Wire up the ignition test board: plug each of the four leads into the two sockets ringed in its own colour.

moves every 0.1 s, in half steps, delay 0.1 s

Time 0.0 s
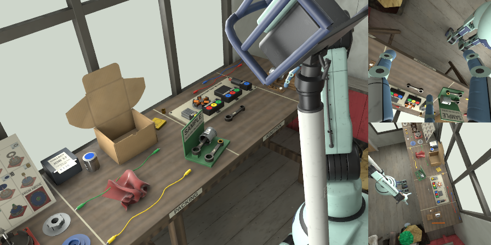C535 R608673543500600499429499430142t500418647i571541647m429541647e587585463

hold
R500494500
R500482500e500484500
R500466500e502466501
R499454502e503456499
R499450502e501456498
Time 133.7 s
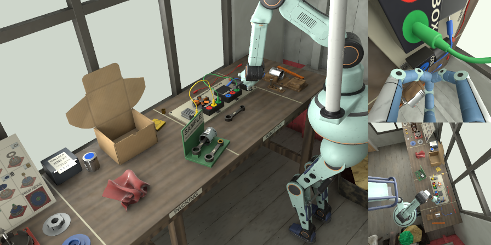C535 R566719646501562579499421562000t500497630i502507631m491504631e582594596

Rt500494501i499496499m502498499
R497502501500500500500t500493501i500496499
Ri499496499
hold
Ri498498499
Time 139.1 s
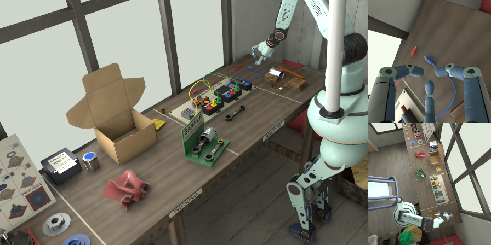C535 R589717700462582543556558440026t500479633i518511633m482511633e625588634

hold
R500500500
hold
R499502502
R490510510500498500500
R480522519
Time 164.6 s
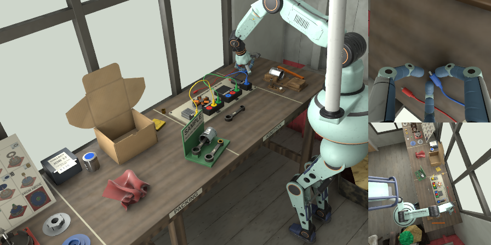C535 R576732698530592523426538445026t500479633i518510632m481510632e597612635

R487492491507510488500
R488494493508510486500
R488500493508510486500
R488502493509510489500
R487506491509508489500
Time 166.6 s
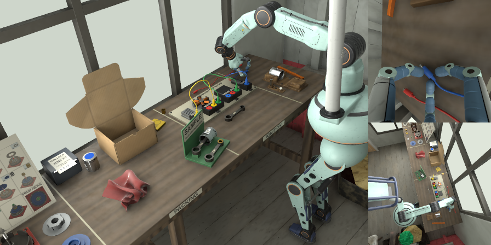C535 R571732695554582520423558472024t500480633i518510633m483511633e587628634

Rt500504500i495499500m504497500
R502508501t500504500i494499500m504497500
Rt500504500m505498500
Rt500498500i495499500m505498500
R502508501i495499500m500500499
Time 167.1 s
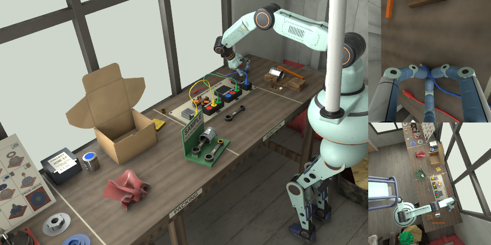C535 R570732695555582519423558474010t500486633i512505633m489506633e587630634

Rt500500499i499501500m502499499
Rt500504498i497501498m503499497
Rt500506497i496500497m505499497
R502498501t500504499
R502488501i495499497m505498497
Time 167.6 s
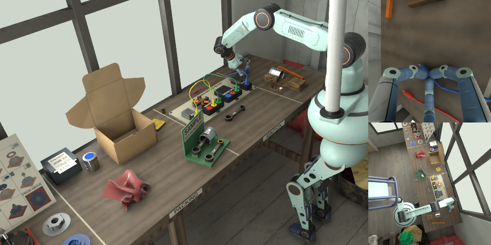C535 R570732695555581519423558474007t500487631i510504632m491505632e587630634

R502474501i494498496m506497496
R501462498t500502499i493498496m507497496
R501458498
R500460500i493497496
R500476500
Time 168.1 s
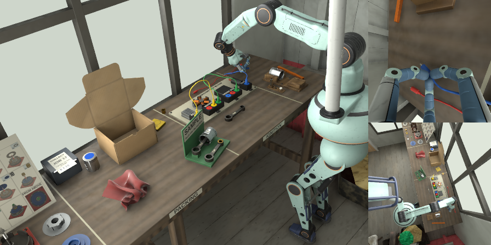C535 R571725695555581519423558474005t500490630i510504633m491504632e588624633

Rt500501500m507497495
R500500500t500500501i495499497m505499497
hold
hold
R500490500500498500500m506499497
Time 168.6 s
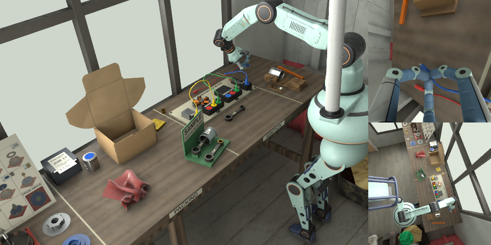C535 R571722695555581519423558474003t500491629i509503632m491503632e589622633

R499478497498492499500i494499497
R498468495493480492500
R498464492488466484500
R495464484483452477500
R492466477478444470500
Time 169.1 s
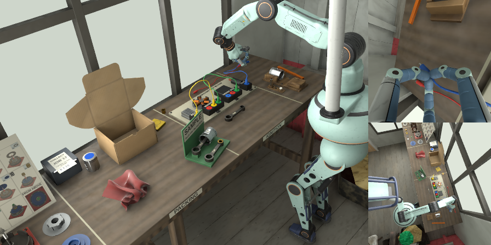C535 R570717695556580522429560464003t500491630i509503633m491503633e589617630

R488470468475440463500
R486474463474440460500
R486476456471438457500
R485476453471440457500
R483474447473442458500
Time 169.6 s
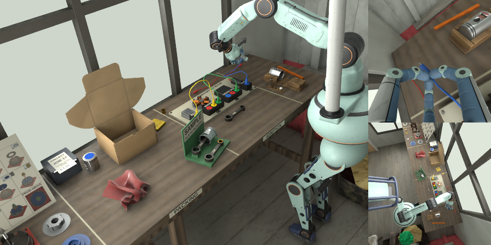C535 R568707686563566540488559421003t500491630i509503633m491503633e584611621

R482472442474444456500
R480470437472442455500
R481470435474442456500
R480468432474442456500
R481468430477442455500
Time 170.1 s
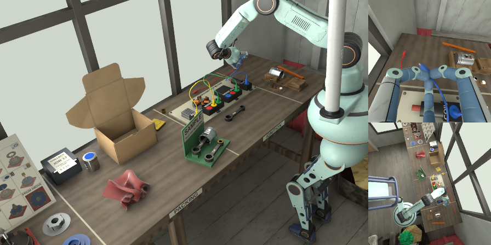C535 R563699670560553560554529421003t500491630i509503633m491503633e581603608

R480466429477442455500
R479468427478442456500
R479470427478440456500t500501501m507498496
R478470428480440457500t500501500i493498495
R478472428482440458500i492498495m508497495
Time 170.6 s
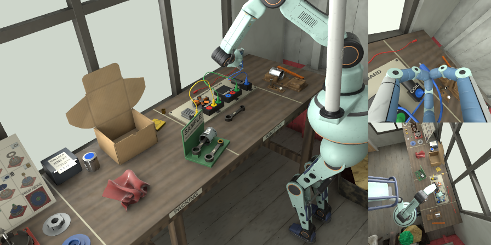C535 R556690652541546579591484463003t500491630i509503633m491503633e583591592

R478476428483438456500t500502500
R478480433485438457500
R476486436485438457500
R475492443487438457500m509497495
R474500447490438456500
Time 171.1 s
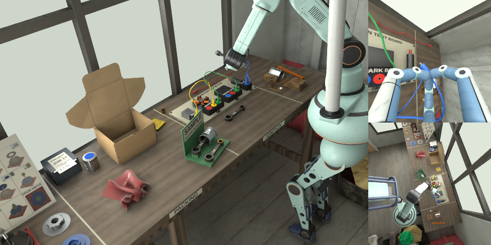C535 R550684635513548587584449516002t500492630i509503633m491503633e591580580

R473512453491438454500i491497494
R471524461491438454500
R473540471492442452500
R476554478495446451500
R478566486496454457500
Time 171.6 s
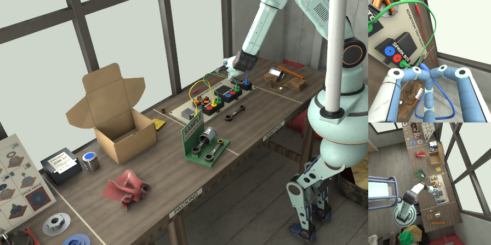C535 R541689621484558580527424560002t500492631i509503633m492503634e595577576

R484570491497464464500
R490566497498480474500
R494554499497492485500i492498495m508497495
R497538501498496492500t500501500i493498496m507498496
R500524500
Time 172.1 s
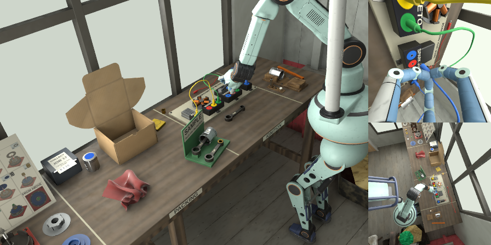C535 R537706618482565574486424563002t500492631i509503633m492503634e585586577

hold
hold
R500500500
hold
R500502500498502499500
R498512499492502498500
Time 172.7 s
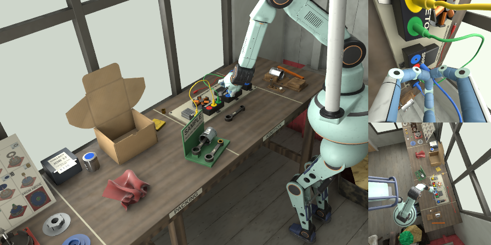C535 R537709618482565573485424564002t500492631i509503634m492503634e583588577

R497520501488500498500
R501518507
R505512512
R505510512
R505510512
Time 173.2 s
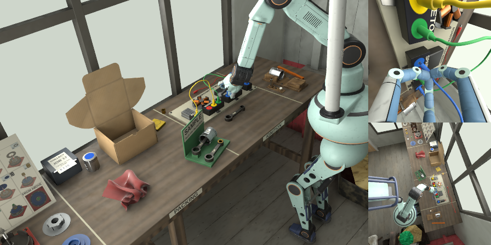C535 R538713620483570570484428568002t500492631i509503634m492503634e582589580

R503510506
R500510500
R499510497i492497495m508497495
R497510496t500501499i491497494m509496494
R499508497t500502499m509496493
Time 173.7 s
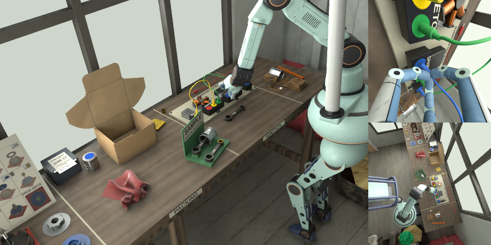C535 R538715621483570570484428568002t500493630i509504634m492504634e581590580

hold
Ri491496494
hold
Rt500502499i489495493m510495493
R500508500t500504497i487493490m513493490
R500512500i486493490
R500516500
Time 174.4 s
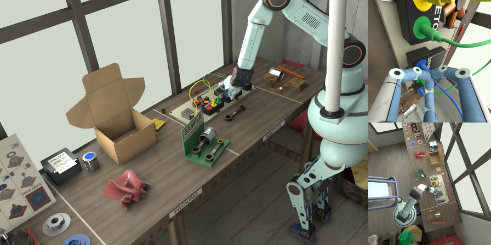C535 R538716620483570570484428568002t500494630i509505634m492504634e581591580

R500516500
R500514500
hold
hold
R501508503
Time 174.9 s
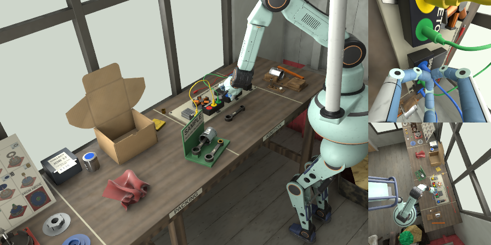C535 R538717620483569570485428568001t500494630i509505633m491505633e580592580

R501500503
R501494503
R502488501
R500488500t500504498i488495491m512495491
Rt500505497i487495490m513495490
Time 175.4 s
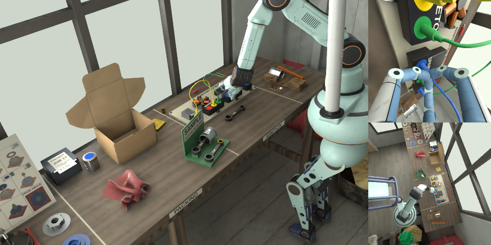C535 R538716620483570569484429568001t500493630i509502634m492502634e581591580

Rt500506497m514495490
hold
Ri487495490
Rm514495489
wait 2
Rm513495490
Rt500499499i495499494m506500494
Rt500491501i505505497m495506497
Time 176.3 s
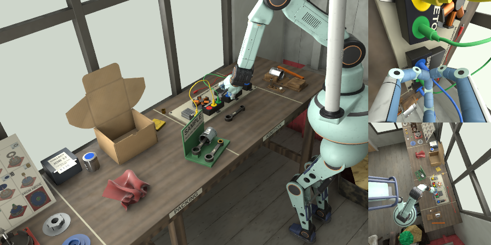C535 R538715620483570570484428568000t500492631i508502634m492502634e581590580

Rt500487502i510508499m490509499
Ri511508500m489509500
Rt500494501i507505502
R500500500i503502501m497502501
hold
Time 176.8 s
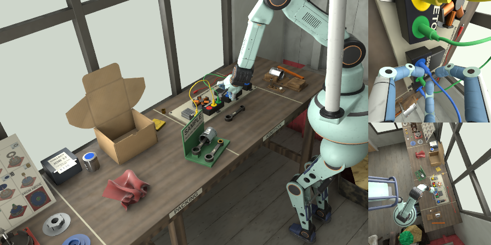C535 R538715620483570570484428568026t500480633i518510632m481511632e582590580

R501496498
R501486494498502504500
R501470489499506511500
R502446485499512518500
R496426486498522529500
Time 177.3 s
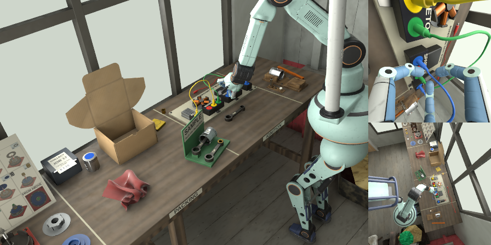C535 R538710619481569570490428569027t500479633i518511633m481511633e584587579

R489414496498538540500
R482416508499550547500
R478430524500558550500
R477446538500564550500
R480460548501566548500
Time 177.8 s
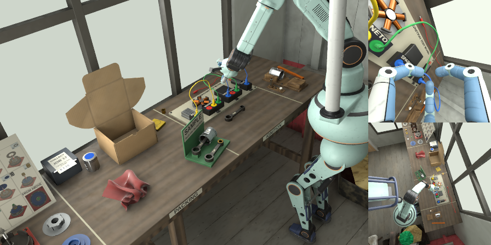C535 R534689621486563576548437561027t500479633i518511633m481511633e593578577

R484470558501566544500
R488480564501568544500
R494488570503568545500
R500494575503568545500
R506500581504570543500
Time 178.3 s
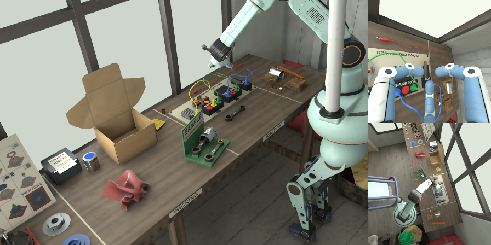C535 R531682638510561579594469513027t500479633i518511633m481511633e589583583

R511506584506570542500
R516510587508568543500
R521514589509566542500
R524518593511566543500
R526522594514568542500
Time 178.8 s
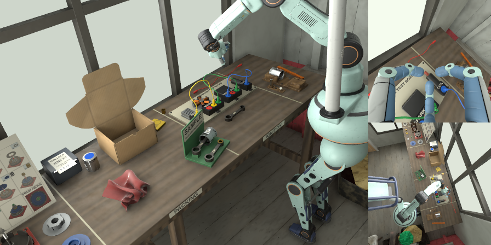C535 R535685659531565569589504455027t500479633i518511633m481511633e584592596

R528524593514566542500
R532528595517566544500
R535530594519564545500
R535534590520562543500
R535538586522562542500
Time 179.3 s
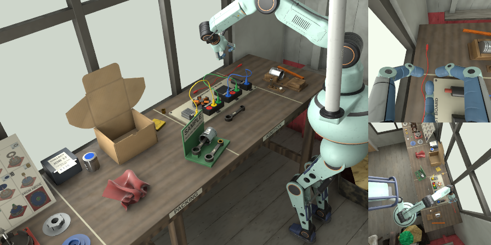C535 R544693686544573553530544415027t500479633i518511633m481511633e583604613

R534542583524562543500
R532546575524560543500
R533554564522560542500
R532560554521556537500
R525560541515544527500
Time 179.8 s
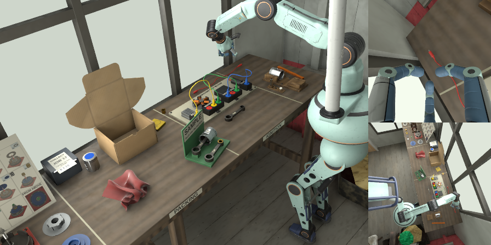C535 R554706706542579544460559430027t500479633i518511633m481511633e586616627

R520554529511532517500
R514540517504518509500
R507524508501508503500
R504512502
hold
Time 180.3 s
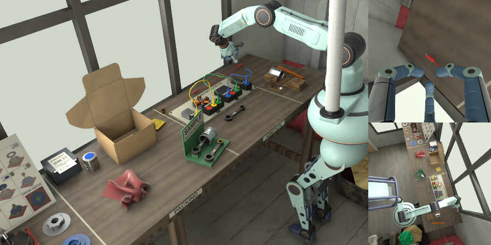C535 R558718712543581539440558444027t500479633i518511633m481511633e587627633

hold
hold
R513508509
R527522517
R534540521
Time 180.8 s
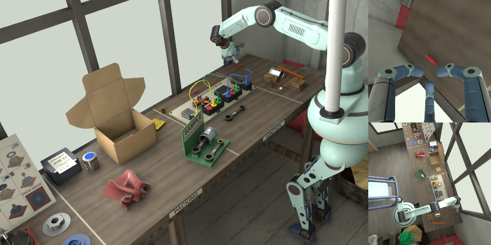C535 R560719713542581540441558444027t500479633i518511633m481511633e588627634

R532552520
R520552513
R510544508
R505530503
R502518501
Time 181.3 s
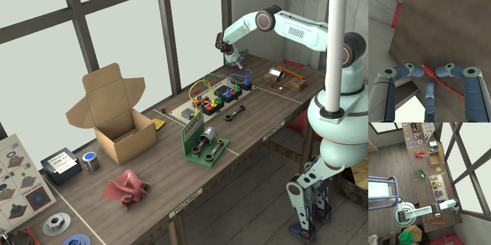C535 R565731717543581539441558444027t500479633i518511633m481511633e590633638

R500508500
hold
Rm500501500
Ri499502501
Rt500506500i495499501m505498500
R501506503502500501500i495499500
R500508504502502501500i495499500
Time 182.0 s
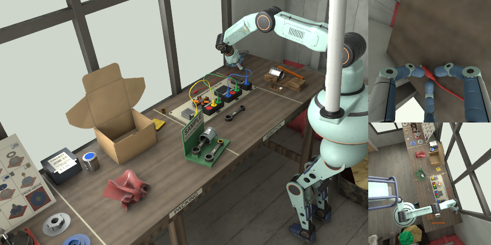C535 R566732717542582539440558444022t500482633i517508633m483509633e590635638

Rt500504500i495499500m505498500
Rt500504500i495500500m505498500
Rt500504499i495500500
Rt500499500i495499500m505498500
Rt500500499i499501500m501499499
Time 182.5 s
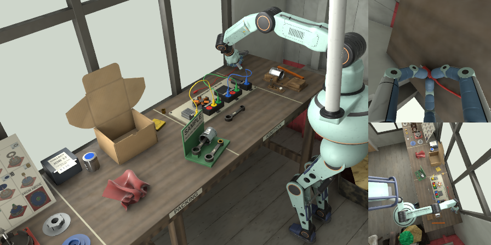C535 R565732717542582539440558445010t500487633i512506633m489507633e590636638

Rt500502499i497500498m504498497
Rt500504498i496500497m504498496
hold
R500498500i496499498
R500488500t500501501
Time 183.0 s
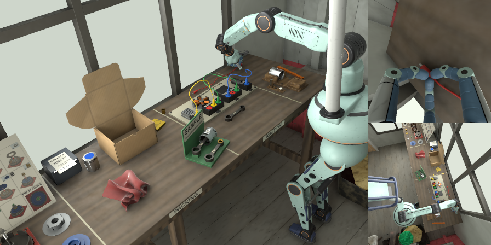C535 R566733717542582539440558445006t500489630i511505632m491505632e590636638

R500474500i495498497m504498497
R500462500t500501500m505498497
R501458498t500503498i494498496m506497496
R500458500
R500476500i494498497
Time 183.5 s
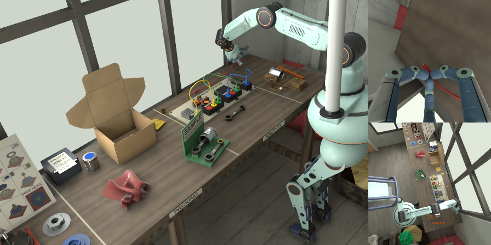C535 R566724717542582540440558445005t500490631i510505632m491504632e590630637

R500492500
hold
hold
R500492500499496497500
R500480500497490496500t500501500
